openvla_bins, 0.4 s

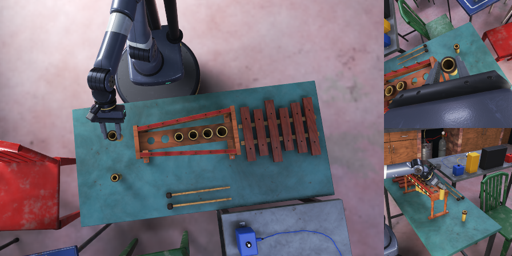R -290 27 1006, -2 80 60, -100 -2 -1, 38. Base. Camera 1306, 0 -11 -99

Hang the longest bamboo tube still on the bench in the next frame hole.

197 126 99 129 125 108 65 128 128 128
